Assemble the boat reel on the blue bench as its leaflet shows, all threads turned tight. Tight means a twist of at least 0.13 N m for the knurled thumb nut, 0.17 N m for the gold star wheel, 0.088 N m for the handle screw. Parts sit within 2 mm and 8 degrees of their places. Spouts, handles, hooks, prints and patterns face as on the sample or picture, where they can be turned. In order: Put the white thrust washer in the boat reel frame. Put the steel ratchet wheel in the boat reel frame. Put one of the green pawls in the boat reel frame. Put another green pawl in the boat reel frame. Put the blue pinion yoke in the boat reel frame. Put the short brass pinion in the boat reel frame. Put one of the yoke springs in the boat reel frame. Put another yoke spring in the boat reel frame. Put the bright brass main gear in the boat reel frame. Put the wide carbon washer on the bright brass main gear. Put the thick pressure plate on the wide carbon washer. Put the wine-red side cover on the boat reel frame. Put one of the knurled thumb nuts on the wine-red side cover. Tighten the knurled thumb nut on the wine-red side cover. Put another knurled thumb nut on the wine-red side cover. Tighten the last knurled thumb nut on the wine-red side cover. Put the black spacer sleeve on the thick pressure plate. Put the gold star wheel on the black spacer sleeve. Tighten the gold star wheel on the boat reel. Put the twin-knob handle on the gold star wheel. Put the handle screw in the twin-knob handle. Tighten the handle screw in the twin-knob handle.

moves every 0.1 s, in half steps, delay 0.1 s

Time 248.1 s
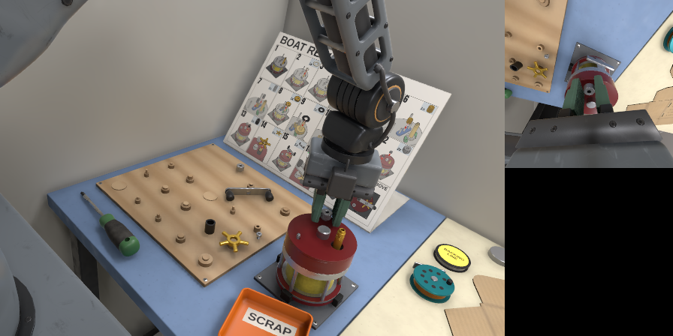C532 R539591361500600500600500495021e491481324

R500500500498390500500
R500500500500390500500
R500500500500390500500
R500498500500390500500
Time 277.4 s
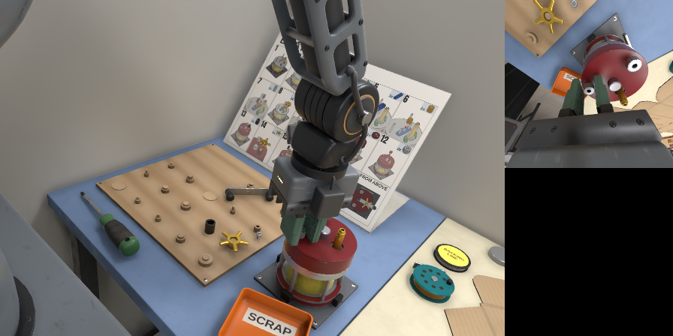C532 R527591349500600500589500545021e485473318

R500500500500398500500
R500500500500396500500
R500500500500396500500
R500500500500398500500
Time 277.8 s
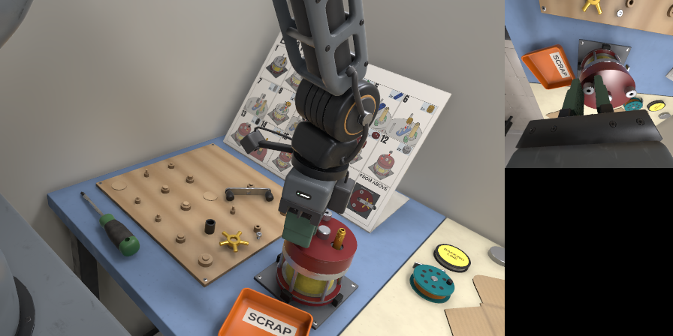C532 R528591349500600500532500595021e485474318

R500500500498398500500
R500500500498396500500
R500500500500398500500
R500500500500398500500
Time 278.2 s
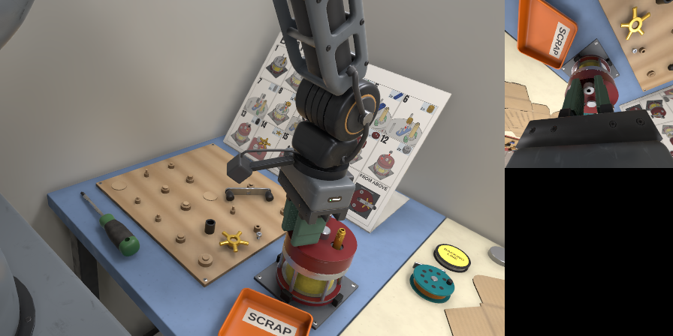C532 R528591349500600500456500590021e485474318

R500500500500398500500
R500500500500396500500
R500500500500396500500
R500500500500398500500
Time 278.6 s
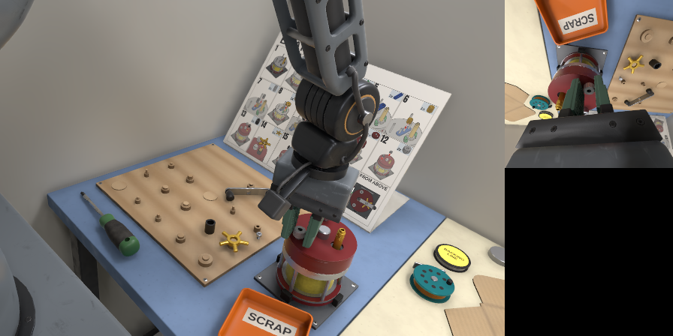C532 R528591349500600500405500533021e485474318

R500500500500398500500
R500500500500396500500
R500500500500398500500
R500500500500398500500
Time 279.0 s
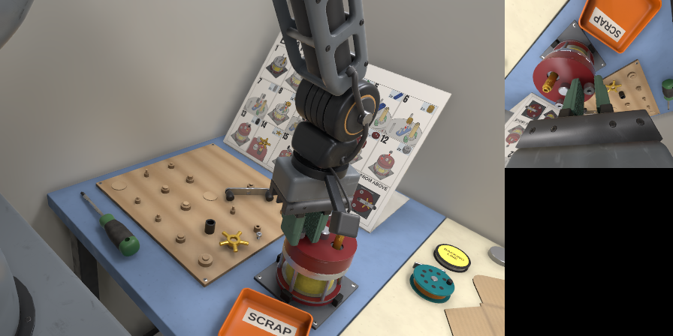C532 R528591349500600500410500457021e485474318

R500500500500396500500
R500500500500396500500
R500500500500398500500
R500500500500398500500
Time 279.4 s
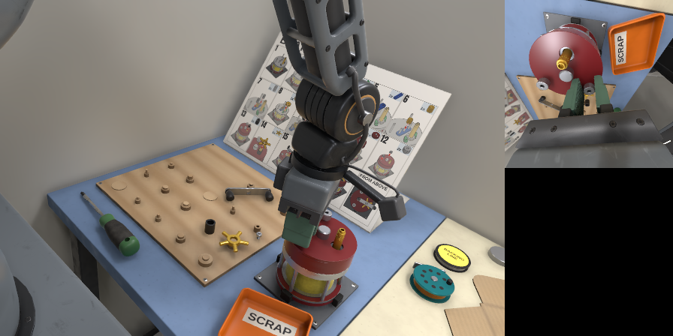C532 R528591349500600500467500406021e485474318

R500500500500398500500
R500500500500404500500
R500500500500440500500
R500500500500480500500
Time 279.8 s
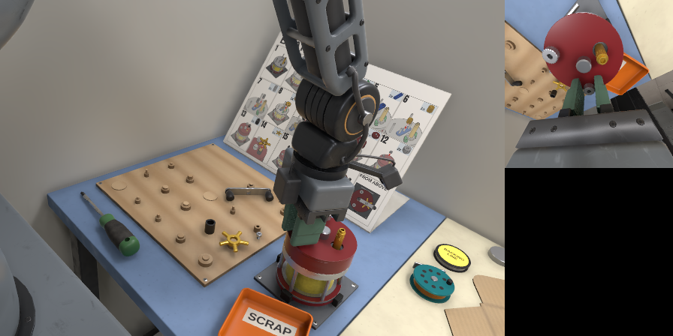C532 R528591349500600500531500405021e485474318

hold
R500500500500500500489
hold
hold
hold
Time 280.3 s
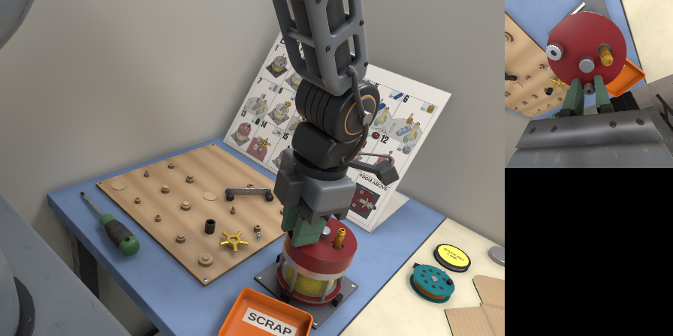C532 R528591349500600500540500408021e485474318

hold
hold
R500500500500508500500
R500500500500546500500
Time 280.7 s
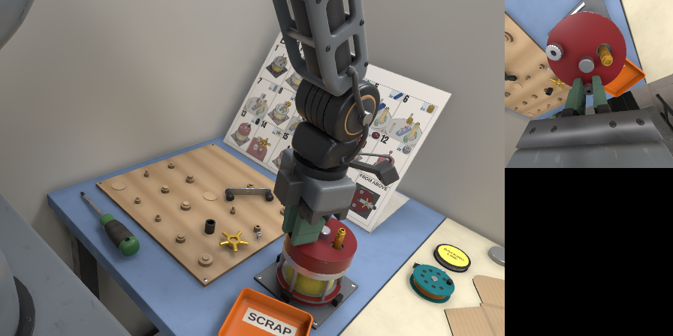C532 R528591349500600500539500408016e485474318

R500500500500588500500
R500500500500606500500
R500500500500610500500
R500500500500610500500
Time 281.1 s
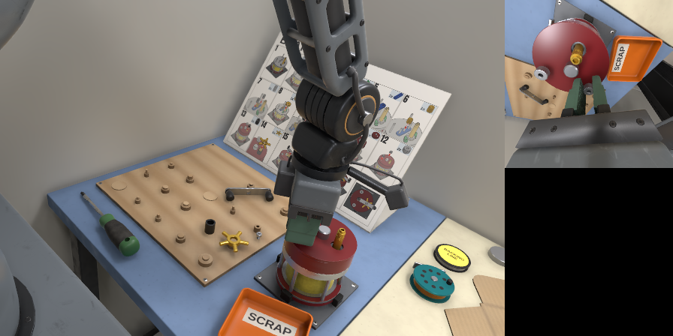C532 R528591349500600500486500401016e485474318

R500500500500610500500
R500500502500610500500
R500500502500610500500
R500500502500610500500
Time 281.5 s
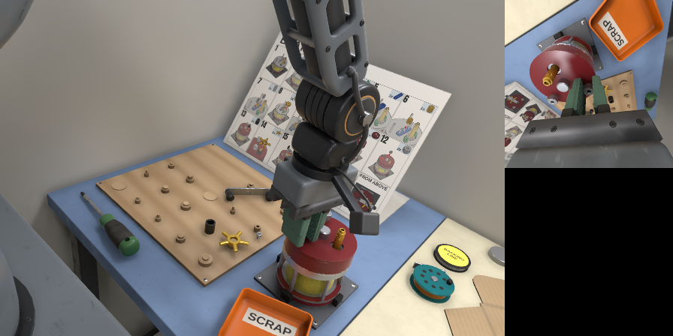C532 R527591349500600500417500444016e485474318

R500500502500610500500
R500500502500610500500
R500500502500610500500
R500500502500610500500
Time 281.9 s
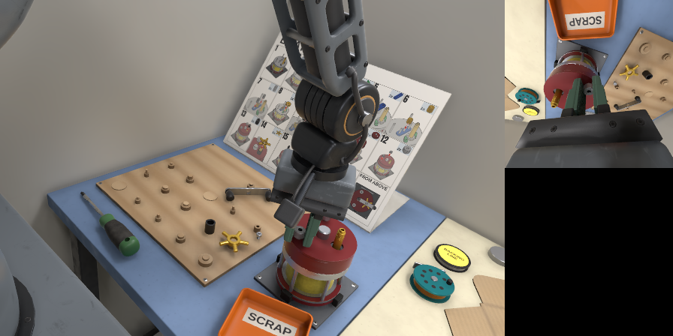C532 R527591349500600500403500524016e485474318

R500500502500610500500
R502500502500610500500
R502500502500610500500
R502500502500610500500
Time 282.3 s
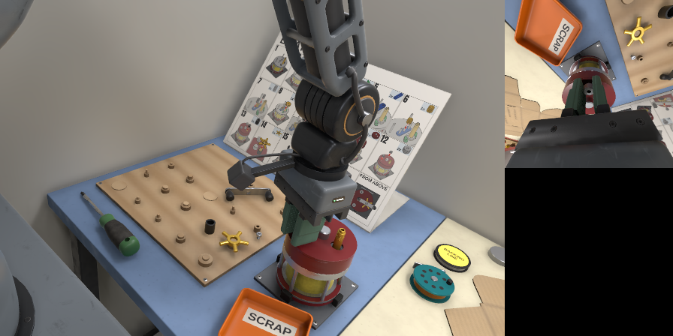C532 R527591349500600500462500592016e485474318

R502500502500610500500
R502500502500610500500
R502500500500610500500
R502500500500610500500
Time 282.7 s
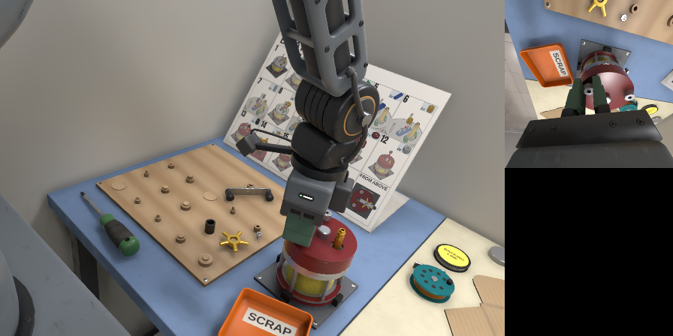C532 R527591349500600500543500590016e485474318

R502500500498610500500
R502500500498610500500
R502500500500610500500
R500500500500610500500
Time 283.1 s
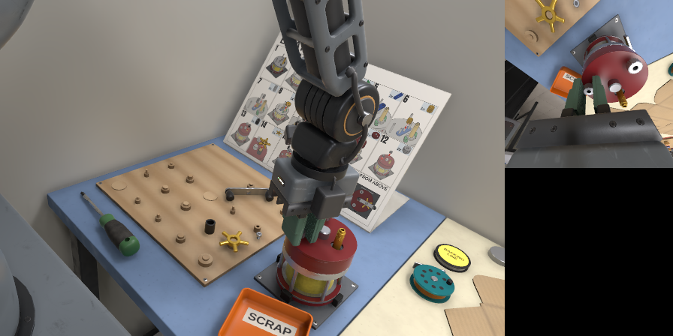C532 R527591349500600500596500529016e485474318

R500500500500610500500
R500500500500610500500
R500500500500604500500
R500500500500564500500
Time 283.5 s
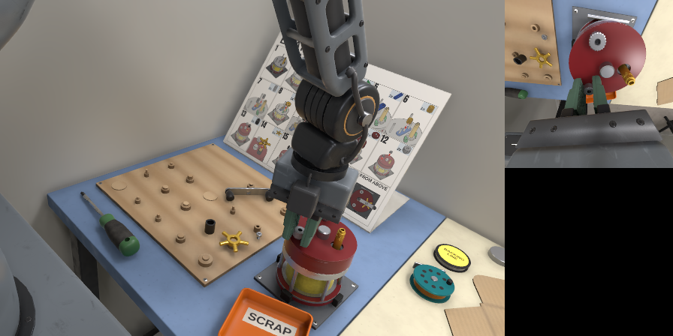C532 R527591349500600500586500449016e485474318

R500500500500522500500
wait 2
R500500500500500500510
R500500500500500500505
hold
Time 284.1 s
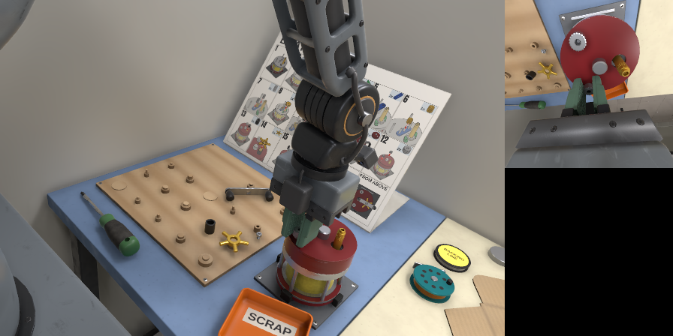C532 R527591349500600500575500433016e485474318

hold
R500500500500492500500
R500500500500454500500
R500500500500412500500
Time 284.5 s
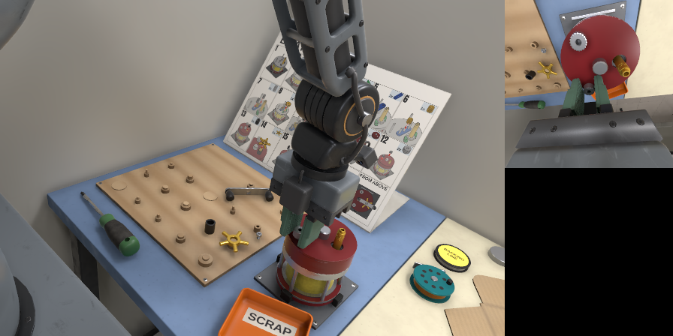C532 R527591349500600500576500435021e485474318

R500500500500394500500
R500500500500390500500
R500500500500390500500
R500500500500390500500
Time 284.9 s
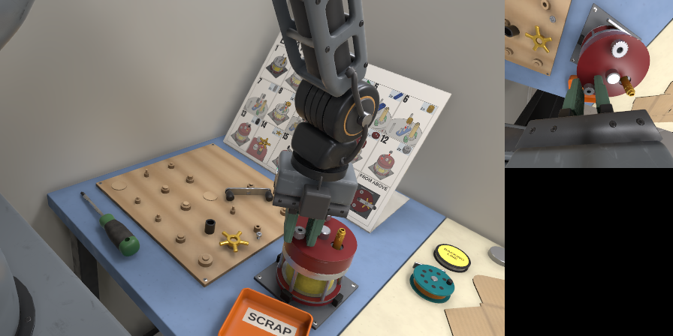C532 R527591349500600500600500503021e485474318

R500500500500390500500
R500500500500390500500
R500500500500390500500
R500500500500390500500
